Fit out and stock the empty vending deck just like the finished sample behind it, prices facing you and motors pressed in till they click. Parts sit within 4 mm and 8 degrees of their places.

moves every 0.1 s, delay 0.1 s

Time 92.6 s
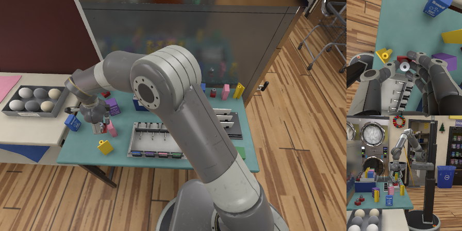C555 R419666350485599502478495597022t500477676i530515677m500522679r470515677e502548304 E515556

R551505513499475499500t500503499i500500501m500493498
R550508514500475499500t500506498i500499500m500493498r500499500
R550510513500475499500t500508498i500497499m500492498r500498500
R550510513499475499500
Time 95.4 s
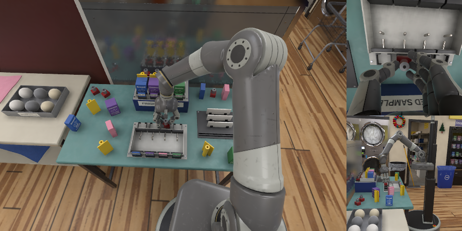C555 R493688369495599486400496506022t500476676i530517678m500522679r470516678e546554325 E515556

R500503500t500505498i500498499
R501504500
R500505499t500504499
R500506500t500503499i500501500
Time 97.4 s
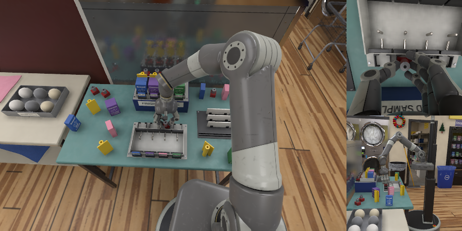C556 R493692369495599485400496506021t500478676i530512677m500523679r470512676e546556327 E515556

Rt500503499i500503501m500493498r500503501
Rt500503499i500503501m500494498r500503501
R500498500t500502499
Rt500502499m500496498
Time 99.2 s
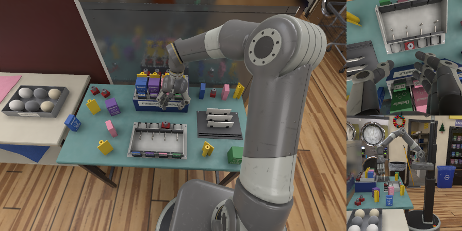C555 R504660379492599488405496530052t500461676i530536678m500537678r470536678e552542315 E515556

R531464525499518500500
R535471528500520500500
R539483531500523500500
R542495533500525500500
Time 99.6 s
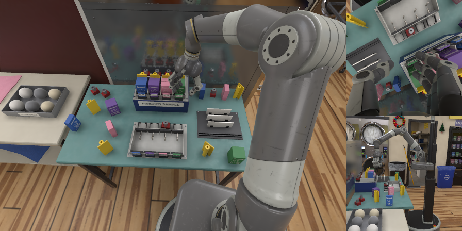C555 R518645390488599491418496557052t500461676i530536678m500537678r470536678e557539311 E515556

R542508534500525500500
R542516533500525499500e514518517
R540523531500524499500
R538527530501523500500
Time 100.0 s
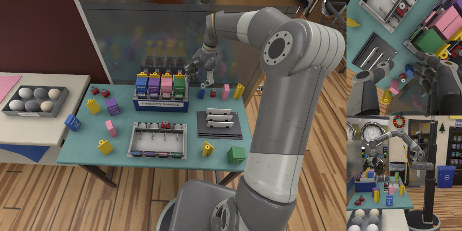C555 R536649405486599495445497584052t500461676i530536678m500537678r470536678e562545316 E515556

R537529530501522500500
R537530530501522500500
R536531529501522499500
R535531528501521499500
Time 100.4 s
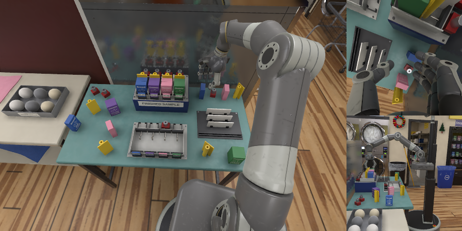C555 R553662418485599500477497597052t500461676i530536678m500537678r470536678e567556325 E515556

R531530526502519500500
R527530522502517500500
R520529516501512499500
R512526510501507499500
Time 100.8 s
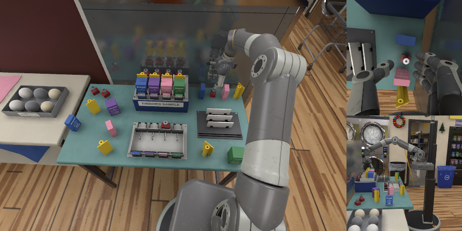C555 R566675429486599504505497600052t500461676i530536678m500537678r470536678e570570333 E515556

R505521505501504500500
R501516502501501500500
R500510500
R499504500
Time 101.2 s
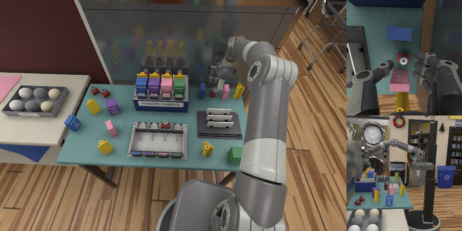C555 R568683431486599505509496599052t500461676i530536678m500537678r470536678e571578336 E515556

hold
hold
hold
R500504500500507500500t500504500i500496500m500495500r500496500
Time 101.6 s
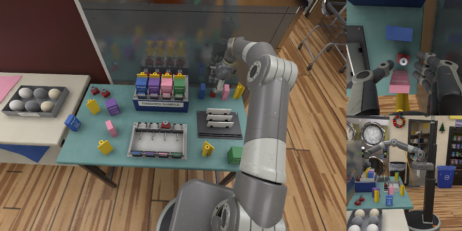C555 R568684431486599505509496600052t500461676i530536678m500537678r470536678e571578336 E515556

R500509500500513500500t500512500i500488500m500488500r500488500
R500514500501511500500t500512500m500488500r500488500
R500516500501506499500t500512500i500488500m500487500r500488500
R500515500500503500500t500502500i500499500m500499500r500499500
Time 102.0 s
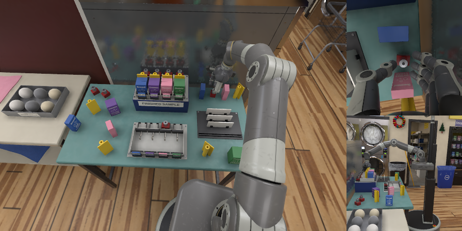C555 R568689431487599508523496597032t500470676i530526678m500526678r470526678e570578336 E515556

R500513500500501500500t500507498i500497499m500496499r500497499
R501509500t500501500i500499500m500499500r500499500
R501505500t500507498i500496499m500495499r500495499
Rt500511496i500494498m500493498r500493498
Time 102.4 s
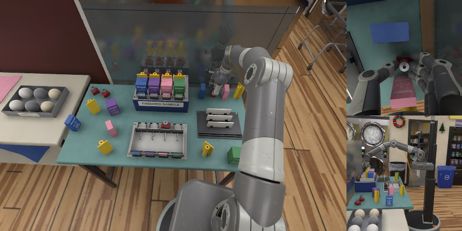C555 R568694431488599508525495597024t500475675i530523678m500523678r470522678e570581337 E515556

Rt500515495i500492498m500491497r500492498
R500500500
Rm500488497r500496499
R500499500i500497499m500486496r500497499
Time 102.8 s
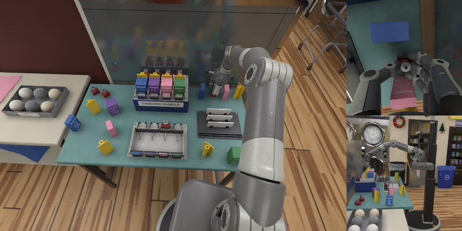C555 R568694431488599508525495597020t500480674i530515676m500524678r470515676e570581338 E515556

R500491500i500498500m500485496
R500482499m500484495
R499472499t500509497r500499500
R498467498500499500500
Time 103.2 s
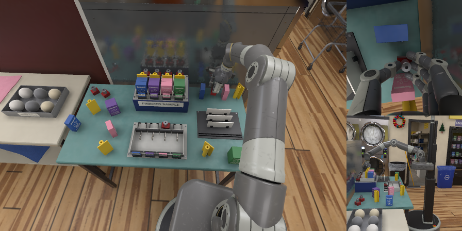C555 R568689431488599508525495597020t500481674i530513676m500524679r470513675e570578336 E515556

R494464494500494500500
R488464487499489500500t500508498r500500501
R480466478499483500500t500507498m500485496r500501501
R473469472500477500500i500501500
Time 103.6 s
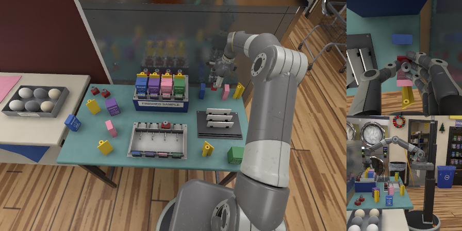C555 R564673427487599507513495599020t500480674i530513676m500524679r470512676e569568332 E515556

R468474466499473500500t500507498i500501501m500488497
R465479463499470500500t500505499i500502501r500501501
R463483462499469500500t500504499m500489497r500502501
R463484462499468500500t500504499i500502501
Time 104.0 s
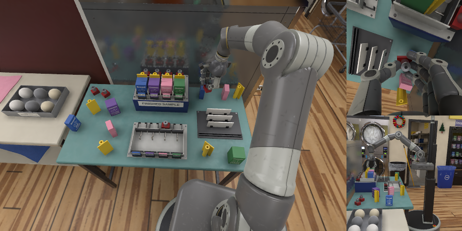C555 R550663411486599502471494596021t500479675i530514676m500524679r470513677e567553323 E515556

R464484462499468500500t500503499m500491497r500502500e497481483
R464486462498469500500t500502499r500502500
R463491461498469500500i500502500r500502500
R462497462499469501500t500502499
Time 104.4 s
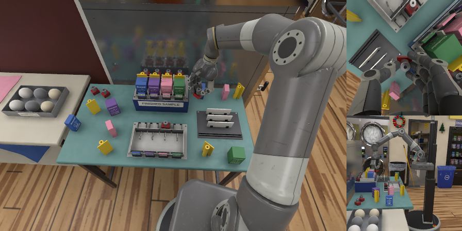C555 R534656395487599494430495572022t500478676i530516677m500523679r470515677e565543314 E515556

R465510464499470501500t500504499i500501500m500491497
R469523467499473500500t500507498i500499500m500490497r500499500
R472534471499476500500t500509497i500498499m500490497r500498499
R474538473499478500500
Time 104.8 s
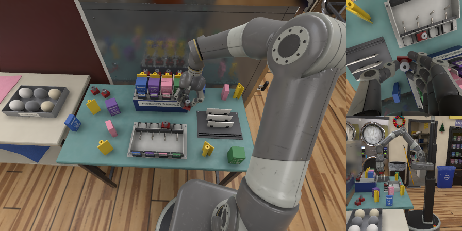C555 R521661381491599490408495539021t500477676i530517677m500522679r470516677e561540311 E515556

R477538476500481500500
R482535481500485500500t500507498
R488532487500490500500
R494528494500495501500
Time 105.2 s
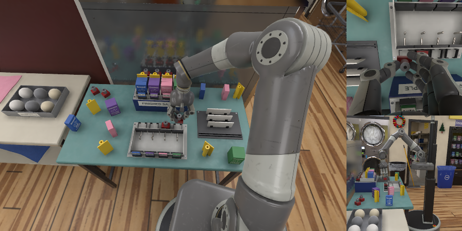C555 R511679369495599486400496509021t500478675i530515676m500523679r470515676e558545317 E515556

R498521497500498501500
R500515499t500506498i500500501r500500501
R499508499
R499503500
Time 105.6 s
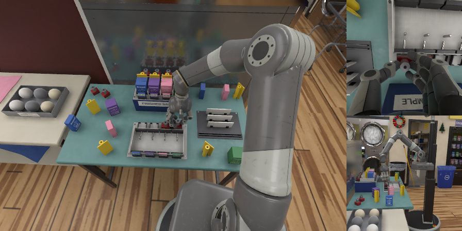C555 R510688368495599486400495506021t500478676i530515677m500522679r470515677e557550322 E515556

Rt500505498m500491497
R501500500i500501500r500501500
Rt500504499
Rt500504499m500492498
Rm500491497
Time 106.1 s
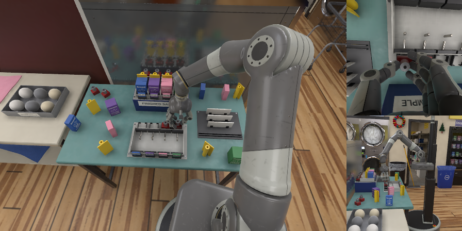C555 R509689368495599486400495506021t500478676i530516677m500522679r470515677e557551322 E515556

hold
hold
hold
R500501500500501500500
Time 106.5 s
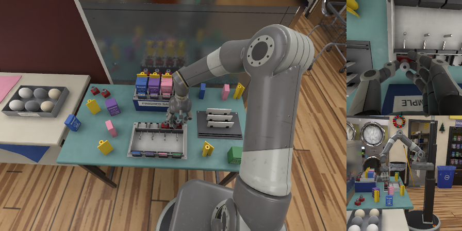C555 R510689368495599486400495506021t500477676i530516677m500522679r470516677e557551322 E515556

R500502500
R500503500
R500504500
R501506500
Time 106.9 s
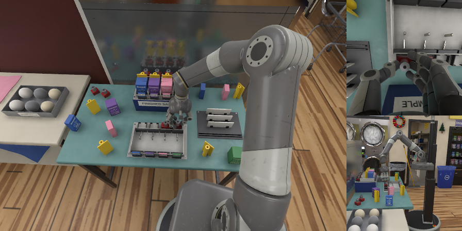C555 R509690368494599486400495507021t500477676i530516677m500522679r470516677e556551323 E515556

R501506500
R500506500
R500505500
R500505500
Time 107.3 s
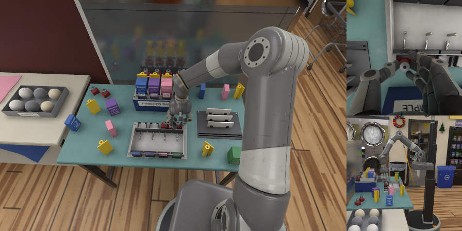C555 R509693368494599486400495507021t500477676i530516677m500522679r470516677e556553324 E515556

R500507500
R501510500
R501512500t500506498
R501513500t500508497i500499499m500493499r500499499
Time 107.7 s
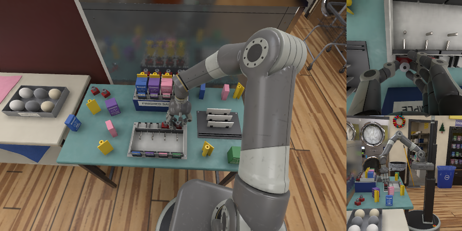C555 R509694369494599487400495507021t500477676i530516677m500522677r470516677e556554325 E515556

R501513500t500510496i500498499m500491499r500498499
Rt500512496i500497499m500490499r500497499
R501507500t500515495i500496499m500488499r500496499
R501502500
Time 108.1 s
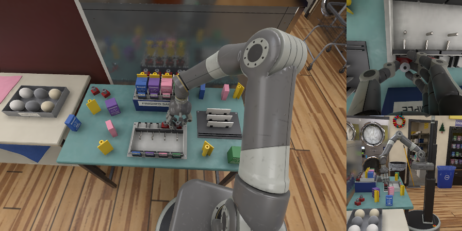C555 R509694369494599487400494507021t500478675i530514676m500522677r470514676e556554326 E515556

R500498500t500515495m500487498
R500495500t500513496m500488498
R499494500t500510496i500501500m500489497r500501500
R499494500t500507497i500503501m500489497r500503501
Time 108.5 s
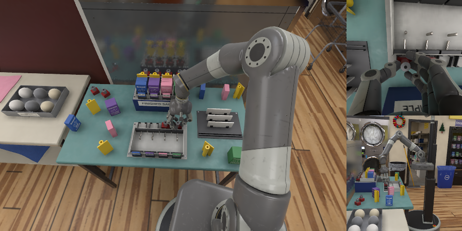C556 R510692368494599486400495507021t500480675i530512676m500524679r470511676e557553324 E515556

Rt500504498i500504501m500490497r500504501
Rt500503499i500504502m500491498r500504502
Rt500503499i500504501m500492497r500503501
hold
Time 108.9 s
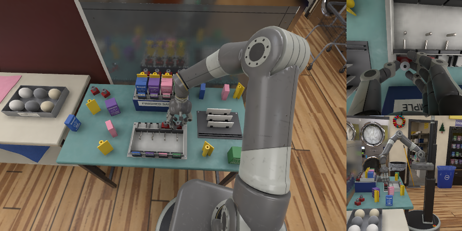C556 R510692368494599486400495507021t500478676i530515677m500523679r470515677e556552324 E515556

Rt500503499i500501500m500495498
R500499500t500501500i500499500m500498500r500499500
Rt500499500i500499500m500501501r500500499
Rt500498500i500501500m500503500r500502500
R500498500t500497500i500503500m500504500r500504500
R500491500t500496499i500505500m500505499r500505500
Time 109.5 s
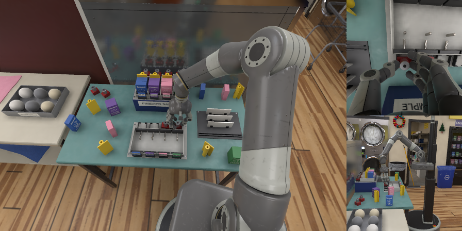C555 R509691368494599486400495507025t500476676i530517677m500524680r470516677e556552324 E515556

R501483500t500494499i500509500m500505499r500509500
R502478499500501500500t500496500i500508501m500502499r500508501
R504478499500503500500m500500499
R512484500500509500500t500499500r500503501
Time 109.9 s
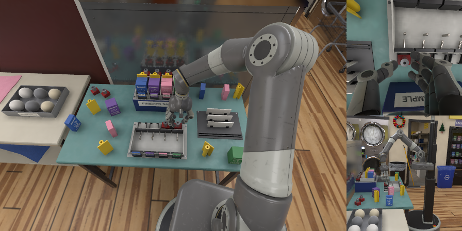C555 R510685368494599487400495508034t500471676i530525677m500529679r470524677e557548320 E515556

R523491500501517500500
R534495500502525501500i500501500r500501500
R541496500503530501500
R544497500503532500500
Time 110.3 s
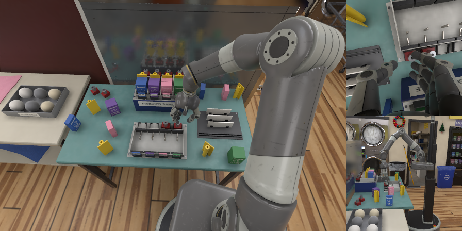C556 R519680368491599490405494531034t500470676i530527678m500528678r470527678e561542314 E515556

R544498500503533499500
R544499501503534499500
R545499500503533499500
R545499500503533498500
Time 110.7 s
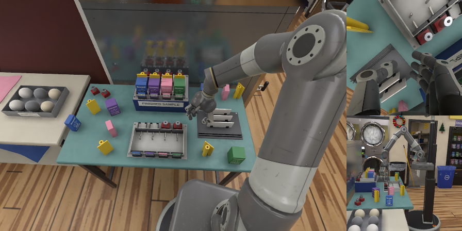C555 R538679369489599501433492574034t500470676i530528678m500528678r470527678e566537306 E515556

R544499501503533497500
R541500500502532497500
R538501500502529497500
R532504500502524497500
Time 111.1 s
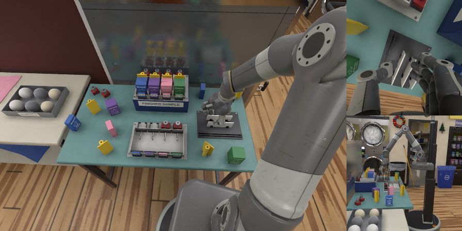C555 R556679369494599508471490595034t500470676i530528678m500528678r470527678e566533301 E515556

R524506501501518498500
R513509501500510499500
R504511500500503499500
R501509499
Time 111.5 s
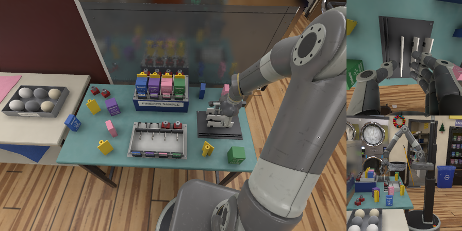C555 R569681370500599511504489599034t500470676i530528678m500528678r470527678e565534302 E515556

hold
R500500500
hold
hold
R500501500t500505500i500495500m500495500r500496500
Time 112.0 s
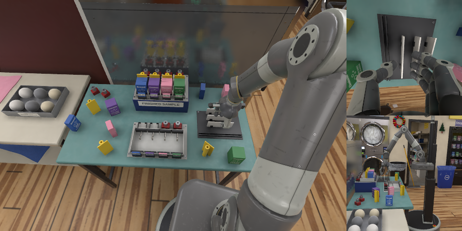C555 R569684369500599511504489599034t500470676i530528678m500528678r470527678e565535304 E515556

R500501500
R500501500i500495500m500495500r500496500
R500501500t500505500i500495500m500495500r500496500
R500503500t500505500i500495500m500495500r500496500
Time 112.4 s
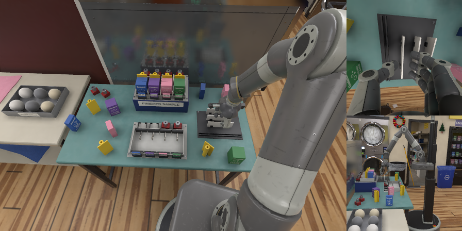C555 R569684369500599511504489599025t500474676i530523678m500523678r470523678e565535304 E515556

R500506500t500505500i500495500m500495500r500496500
R500510500t500505500i500495500m500495500r500496500
R500512499t500505500i500495500m500495500r500496500
R500512500t500505500i500495500m500495500r500496500
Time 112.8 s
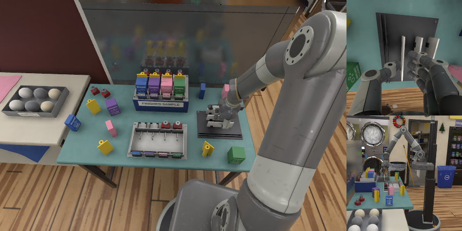C555 R569687369500599511504489599014t500480676i530517678m500517678r470519678e565537306 E515556

R500511500t500505500i500495500m500494500r500496500
R500508500t500505500i500495500m500494500r500496500
R500504500t500505500i500495500m500494500r500496500
Rt500505500i500495500m500495500r500495500
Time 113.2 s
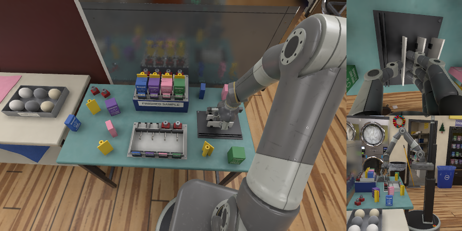C556 R569692370500599511504489599002t500485676i530511678m500511678r470514678e566539309 E515556

Rt500499500i500499500m500499500r500495500
Rr500495500
Rt500501499i500498499m500497499r500499500
R500499500t500508497i500495498m500495498r500499499
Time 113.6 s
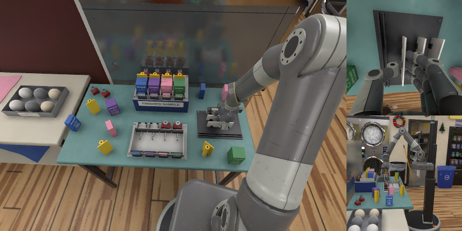C555 R569692370500599511504489599002t500485676i530510679m500510679r470510678e566539309 E515556

R500492500t500513495i500493497m500493497r500497498
R500483500t500517493i500491496m500491496r500494497
R499477500i500492497
R497477499500499500500t500515494
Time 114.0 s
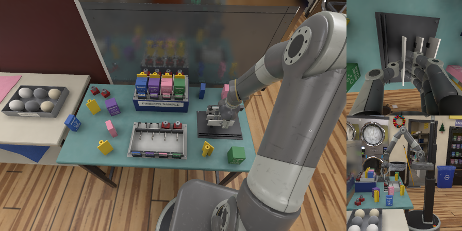C555 R569687369500599511504489599000t500487676i530509678m500509678r470510678e565537307 E515556

R489482496500493499500t500514494
R479488492500486499500i500492497
R468492488500479499500
R461493485500474499500
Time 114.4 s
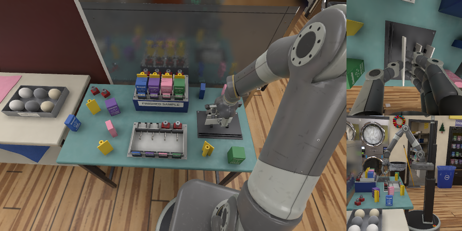C555 R562680367500599512489488599000t500487676i530509678m500509678r470510678e563532300 E515556

R454494483500471499500
R451495482500469499500
R450495482500467499500
R450495481500467499500
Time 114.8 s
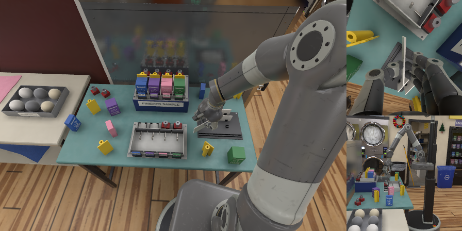C555 R542677359497599511446489583000t500487676i530509678m500509678r470510678e558529296 E515556

R450494481501467499500
R449494481501467500500
R451496481501468500500
R454498483501470500500
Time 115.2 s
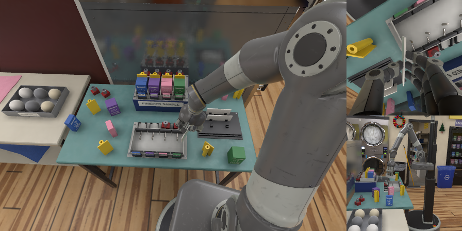C555 R519675351493599510412489546000t500487676i530509678m500509678r470510678e554527293 E515556

R458501485500473500500
R465505487500478501500
R476511491500484501500
R486514495500490501500
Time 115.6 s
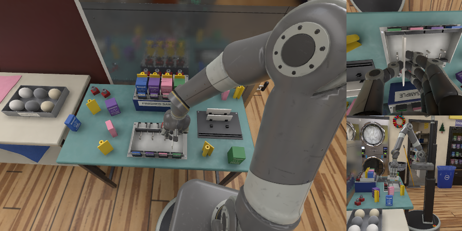C555 R502676344490599508401489510000t500487676i530509678m500509678r470510678e550528295 E515556

R493515498
R498514499
R500509499501500500500
R501503500
